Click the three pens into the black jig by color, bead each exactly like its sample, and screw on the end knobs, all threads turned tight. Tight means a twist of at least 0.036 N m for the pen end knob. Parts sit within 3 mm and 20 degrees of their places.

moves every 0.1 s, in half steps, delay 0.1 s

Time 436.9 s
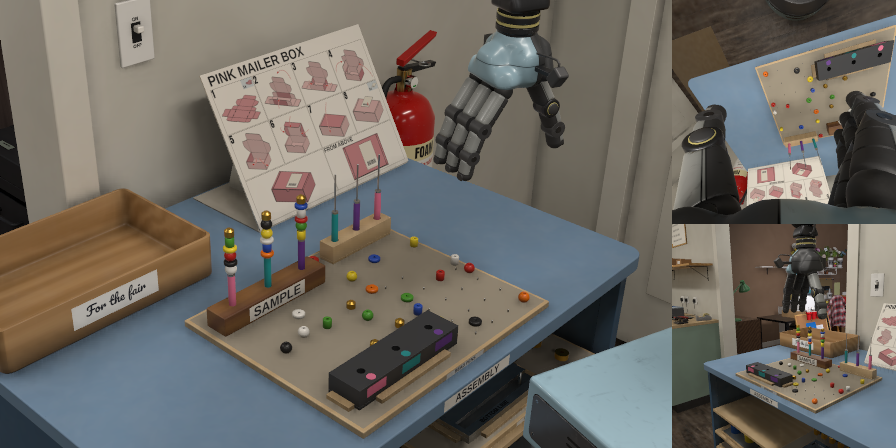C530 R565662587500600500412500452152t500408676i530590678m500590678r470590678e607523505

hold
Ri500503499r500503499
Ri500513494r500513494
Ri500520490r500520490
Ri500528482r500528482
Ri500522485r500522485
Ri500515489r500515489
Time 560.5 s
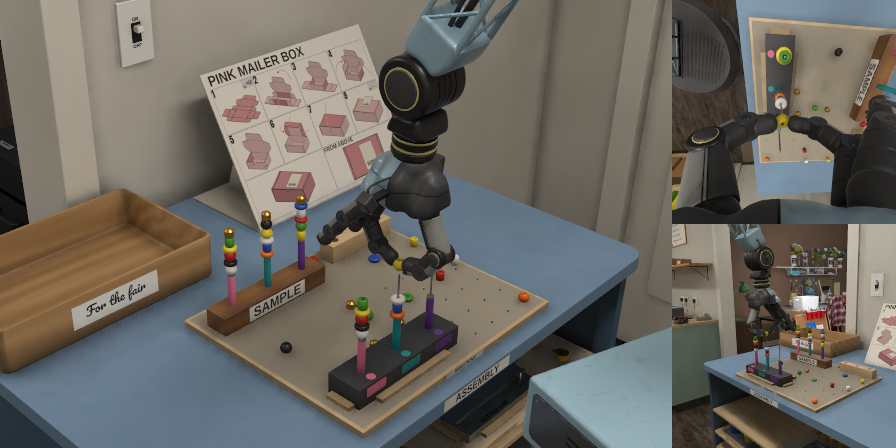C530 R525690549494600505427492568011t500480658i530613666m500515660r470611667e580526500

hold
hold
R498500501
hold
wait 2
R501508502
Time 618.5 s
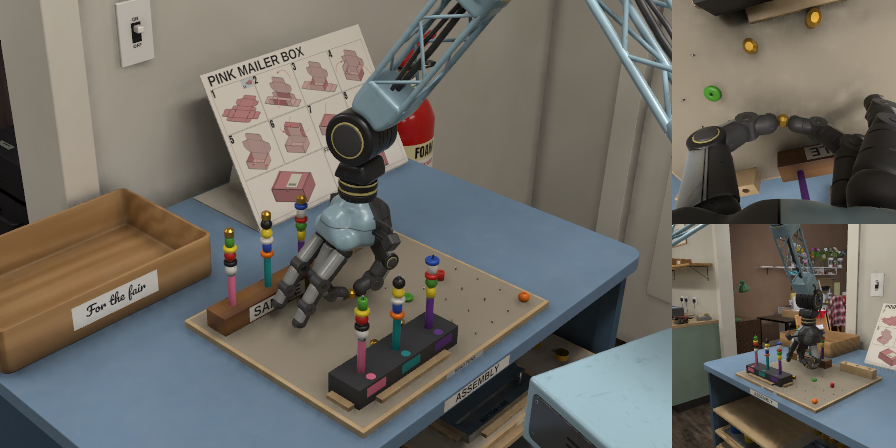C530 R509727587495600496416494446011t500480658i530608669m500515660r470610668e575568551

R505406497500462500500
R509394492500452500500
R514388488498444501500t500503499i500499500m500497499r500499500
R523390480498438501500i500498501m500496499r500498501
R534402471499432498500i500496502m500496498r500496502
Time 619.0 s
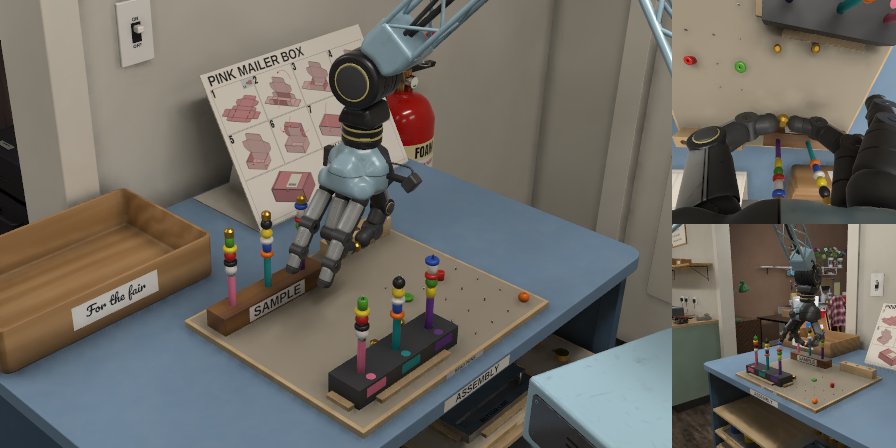C530 R511702585496600495444494418011t500480658i530610668m500515660r470610668e587556546

R545420461499428498500t500503499i500495503m500495498r500495503
R556448450497426499500i500494504r500494504
R570474442497426499500i500495503r500495503
R580498434497426499500i500496503r500496503
R580512430497430499500
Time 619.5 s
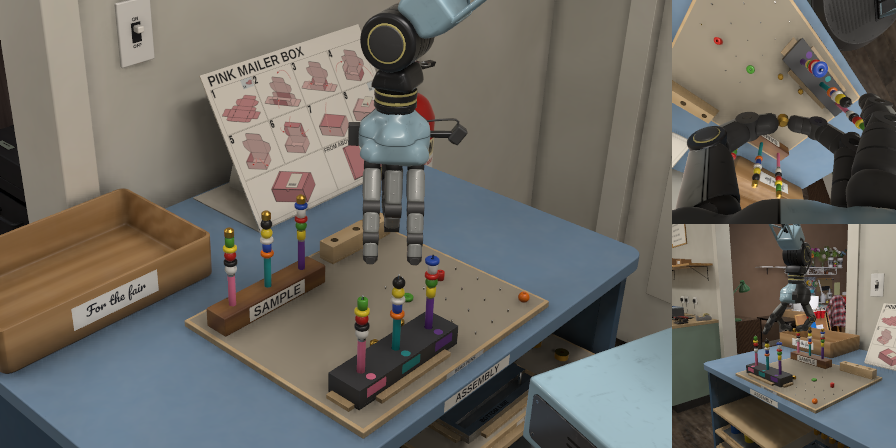C530 R525687573500600495505495400010t500481658i530603672m500515660r470603672e604544539

R568518441497444499500
R550518458497460499500
R527512478500478500500
hold
Ri500501499
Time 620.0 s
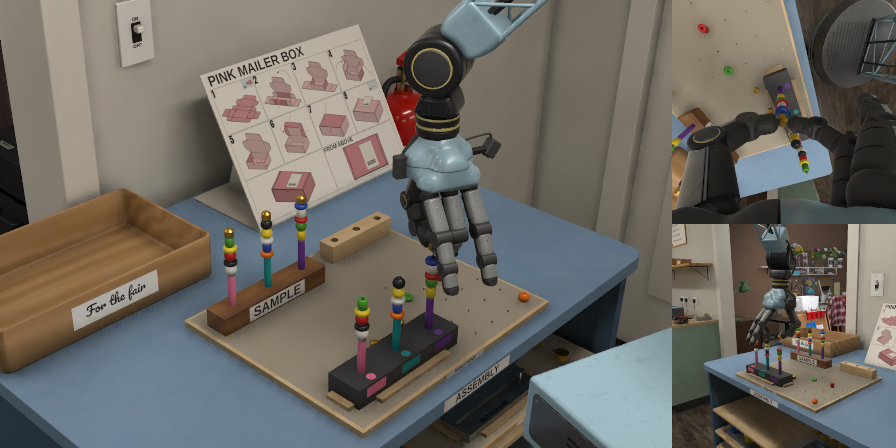C530 R538690562502600495542494409010t500481658i530601674m500515660r470601674e614541535

Rt500502499i500503498m500497499r500502498
Ri500505497r500505497
R500502500i500506496r500507496
R498504501i500505497r500506496
R498506501
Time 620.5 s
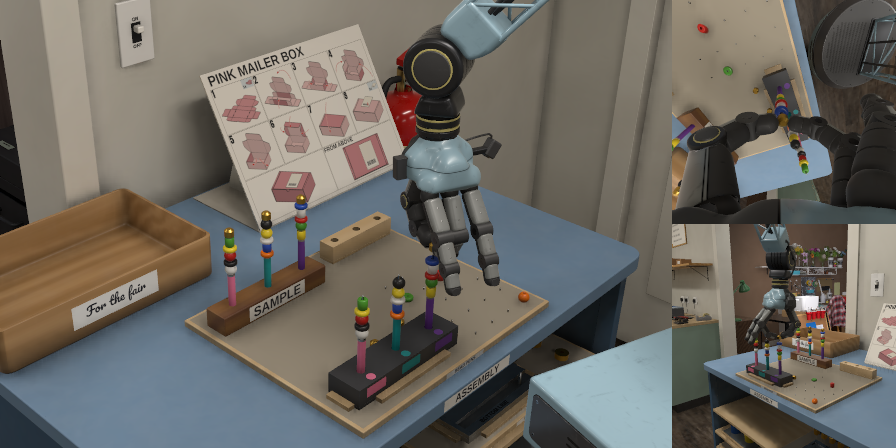C530 R538690562502600495542494409010t500481658i530606671m500515660r470607671e614541535

R500506500i500503498r500503498
R500506500
R500508500
R500508500
R500508500
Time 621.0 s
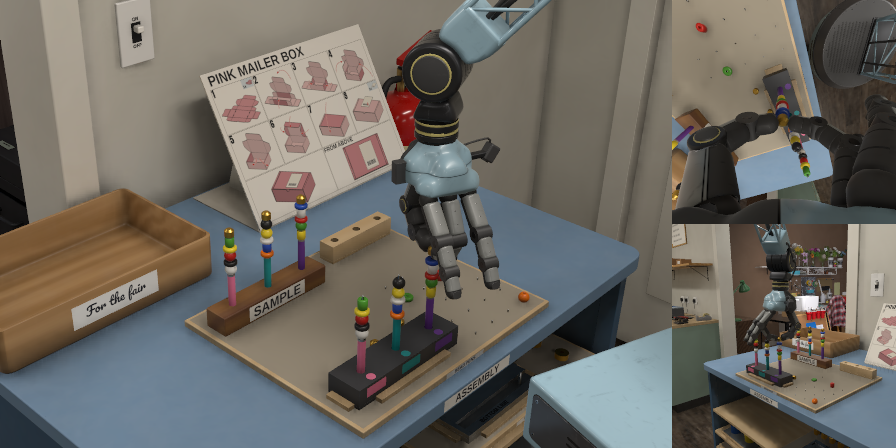C530 R538692562502600495542494409010t500481658i530610668m500515660r470610668e614542536

hold
hold
hold
R500500500500526500500
R500500500500554500500
R500500500500580500500
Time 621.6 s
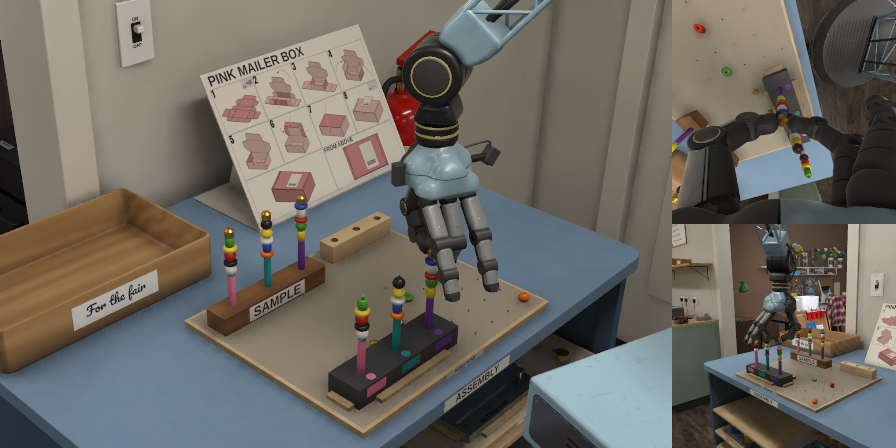C530 R538693562502600495536494407010t500481658i530610668m500515660r470610668e613542536

R500500500500598500500m500496498r500499500
R501500502500606500500i500498501m500495497r500497502
R501498502500606500500t500503499i500496503r500495503
R500500500499606498500i500493504m500494497r500494504
R500500500500606500500i500492505r500492504
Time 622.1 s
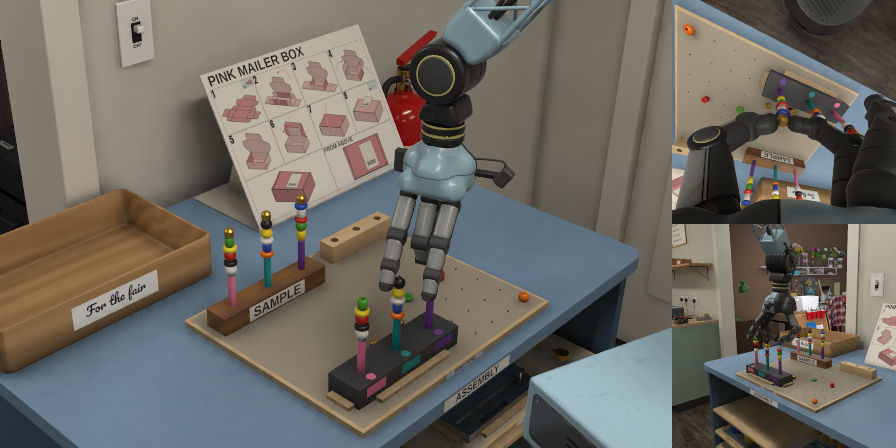C530 R538693562497600495454494411010t500481658i530608669m500515660r470608669e606536528

R499500503500604500500i500493504r500493504
R501498502500602500500i500493503r500493503
R501500502500600500500i500495502r500494503
R500500500502600499500i500495502
R500500500502602499500
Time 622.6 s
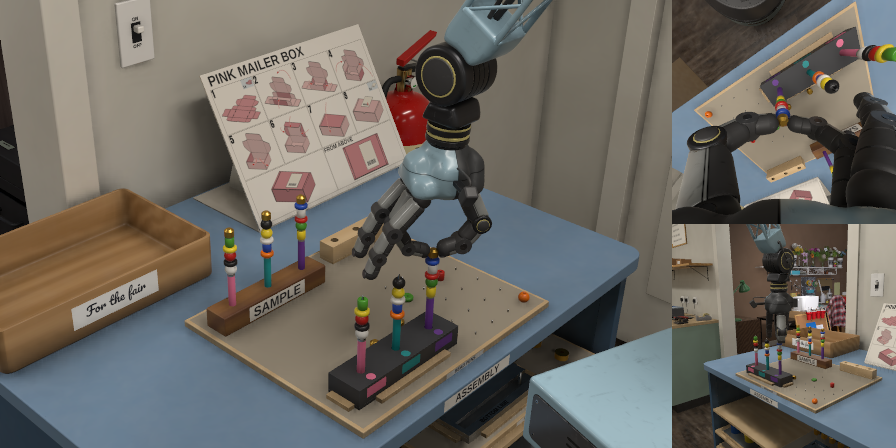C530 R538693563494600498403493476010t500481658i530598675m500514660r470599674e596531519

R500500500500602500500
R501500502500600500500
R503500501499598498500
R502500499499596498500
R500500500502596499500
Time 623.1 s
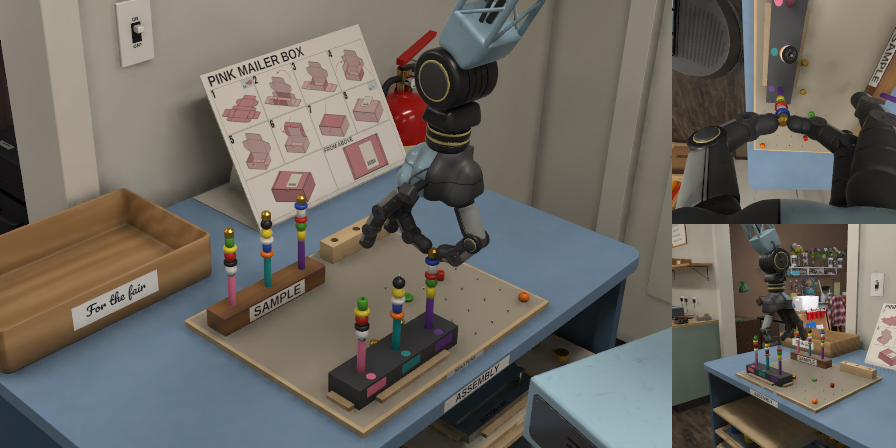C530 R538693563495600504422494562010t500481658i530595676m500514660r470595676e585529509

R502500499502596499500
R502500499502598499500
R500500500500600500500
R500500500500602500500
R502500499500602500500
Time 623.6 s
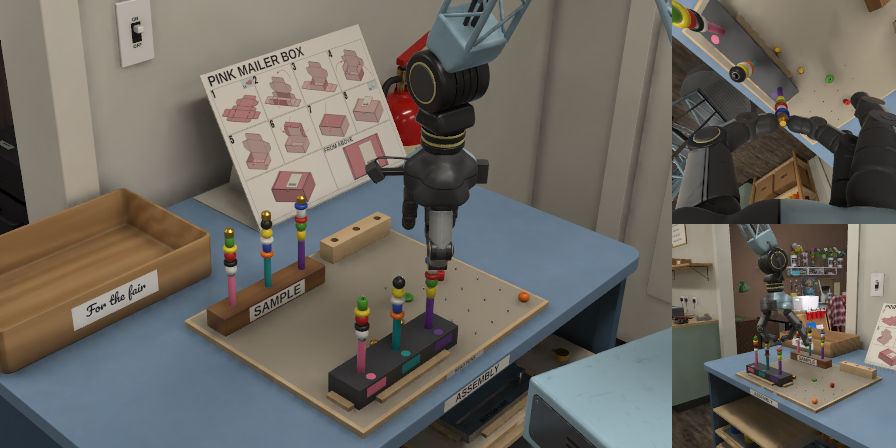C530 R538693563500600506507494600010t500481658i530595676m500514660r470595676e573530501

R502500499502604499500
R502500499500606500500
R499500498500606500500
R500500500499606498500
R500500500499606498500e458516483
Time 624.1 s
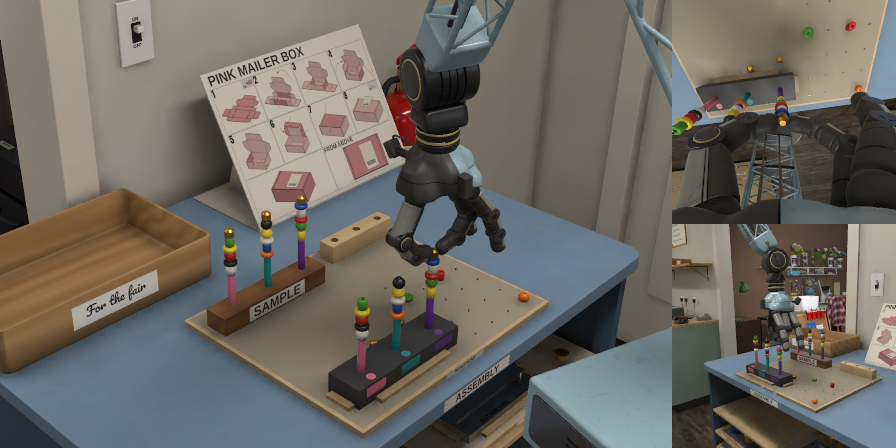C530 R539693562505600503585495552010t500481658i530595676m500514660r470595676e562532494

R500500500500606500500
R502500499500606500500t500504498r500499500
R499500498500602500500
R498500501499588498500
R501500502500566500500
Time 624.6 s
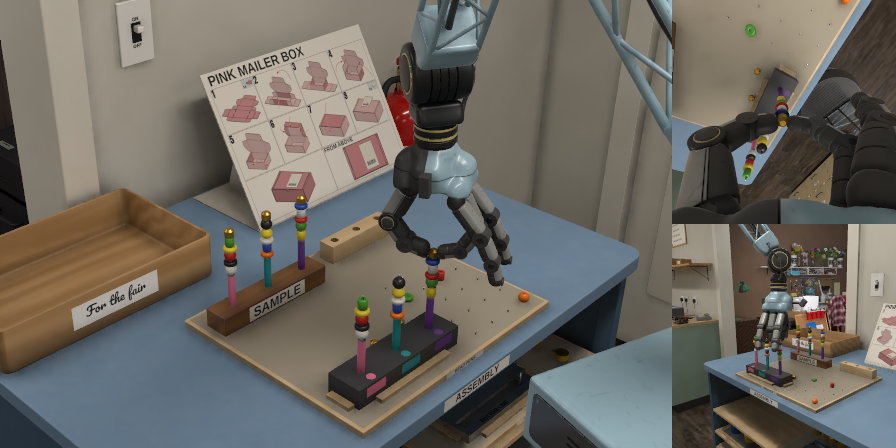C530 R539693562505600497592494461010t500481658i530595676m500514660r470594676e552536489

R501500502500536500500
hold
hold
hold
R502498499500502500500t500503498m500496498
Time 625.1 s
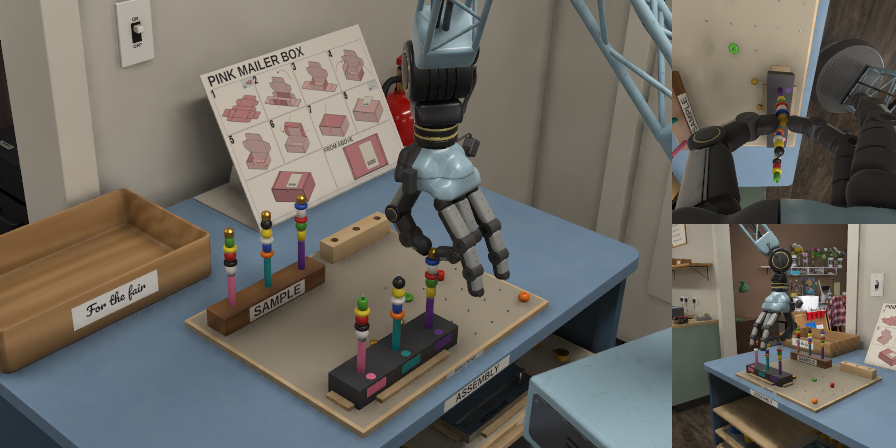C530 R539693562504600496575494434009t500481658i530595676m500514660r470594676e548538488

Rt500501500m500499500
Rt500499500m500501500
R501498502500494500500
R501496502500474500500t500499500m500501500
R500492500499448498500t500499500
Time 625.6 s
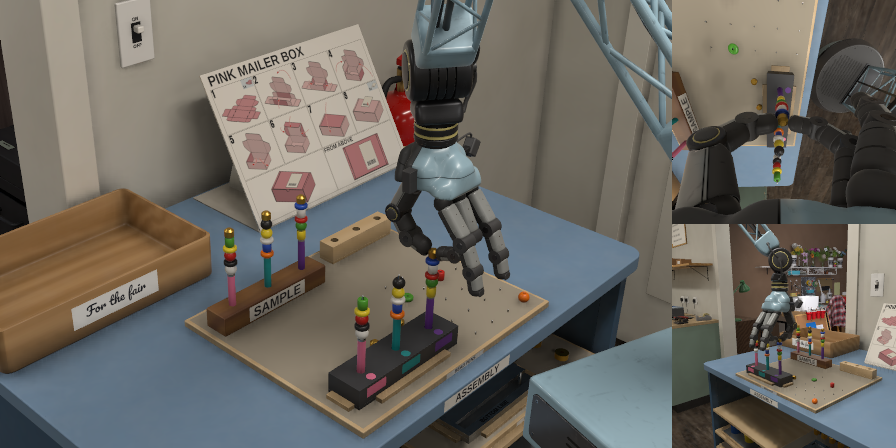C530 R539693562504600496575494434011t500480658i530595676m500515660r470594676e548538488

R500490500499422498500t500496500i500502499m500504500r500502499
R500490500499404498500i500512494m500506500r500513494
R502494499499394498500i500520489r500520489
R501498502502394499500i500520488
R500500500502394499500i500516489r500516489
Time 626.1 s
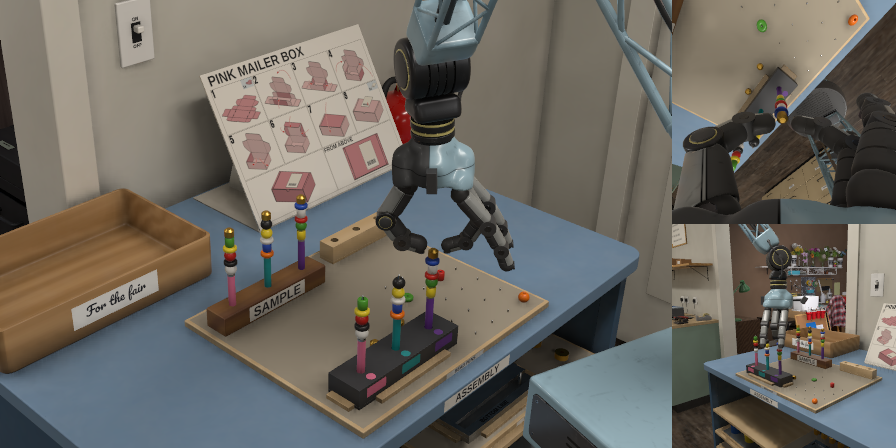C530 R539691562508600500600492500020t500477658i530605671m500520660r470605671e556534490

R500500500500394500500i500511491r500512491
R500500500500396500500i500507494r500510492
R501500502500398500500i500504496
R500500500500402500500i500503498
R500500500500404500500
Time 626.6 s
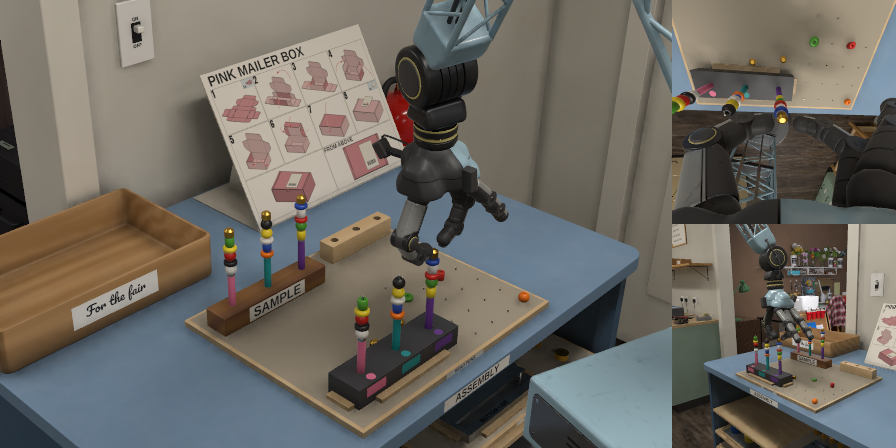C530 R539691563505600507558492581022t500476658i530623658m500521660r470623658e566530495

R500500500500404500500
R500498500500404500500
R500498500498404501500
R500500500498406501500
R501500502498408501500
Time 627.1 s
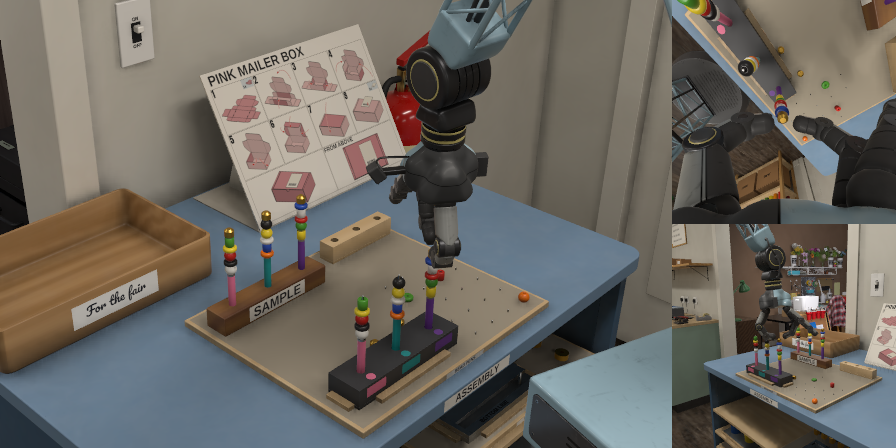C530 R538691562499600508475492596022t500476658i530625657m500521660r470624657e578528501

R500500500498408501500
R500500500498408501500
R500500500499408503500
R500500500499406503500
R500500500500404500500
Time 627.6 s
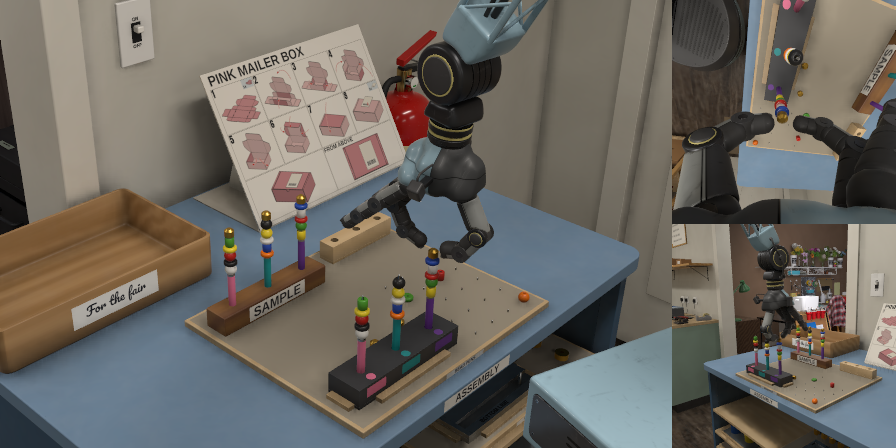C530 R538691563493600504416492553022t500476658i530625657m500521660r470624657e590528510

R500500500500404500500
R500500500498402501500
R502500499498400501500
R500500500498400501500
R498500501500398500500
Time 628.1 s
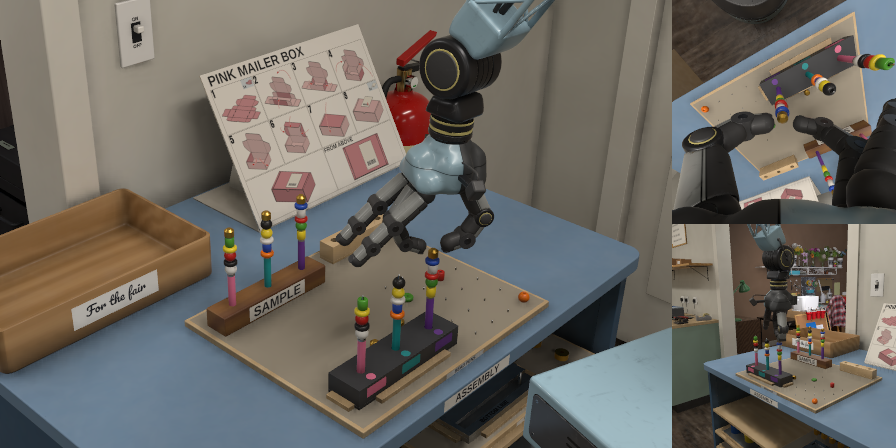C530 R538691562492600497408492461022t500476658i530625657m500521660r470624657e601531520

R500500500500394500500
R502500499498394501500
R502502499498394501500
R500508500500394500500
R500514500500402500500
